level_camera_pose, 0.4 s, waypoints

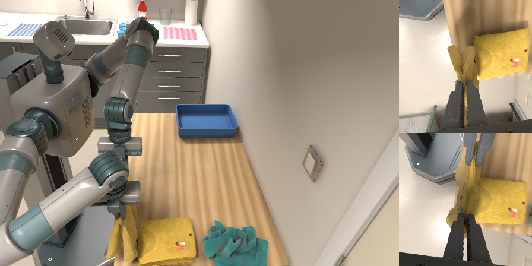R -175 741 545, -4 97 25, 99 0 13, 6. L -191 741 662, 3 97 -25, 99 0 13, 6. Base. Camera 1798, 5 61 79, 100 -8 0
R456685386496597525599500513006 L452685415503597475599500513006 B500500500

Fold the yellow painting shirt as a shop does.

R456685386496597525599500513005 L452685415503597475599500513005
